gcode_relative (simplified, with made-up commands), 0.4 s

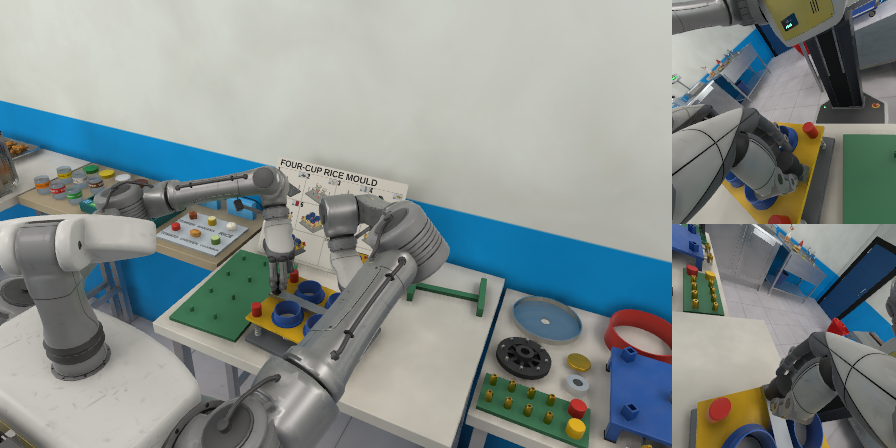R 602 -112 135, 0 0 -100, -68 -73 0, 32, tips 14 25 134, 26 74 136, 6 73 135, -11 47 60. L 604 112 136, 0 1 -100, 69 73 0, 32, tips 14 -25 134, 26 -73 135, 6 -74 136, -11 -47 60. Base. Camera -171 -495 893, 74 42 -52, 51 -86 3

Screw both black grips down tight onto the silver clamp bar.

T1 G91 G1 X-0.3 Y1.3 Z0.3 A0.0 B-0.1 C47.0 S42.0
T1 M100 (thumb) 0.0 -1.9 -0.1
T1 M100 (index) -0.2 2.8 0.0
T1 M100 (middle) 0.0 4.8 0.1
T1 M100 (ring) 0.0 -2.5 9.0
T2 G91 G1 X0.2 Y2.5 Z0.0 A0.3 B-0.1 C47.2 S41.6
T2 M100 (thumb) -0.7 1.4 0.0
T2 M100 (index) 0.0 -3.0 0.0
T2 M100 (middle) 0.0 -2.4 0.0
T2 M100 (ring) 0.0 1.8 8.3
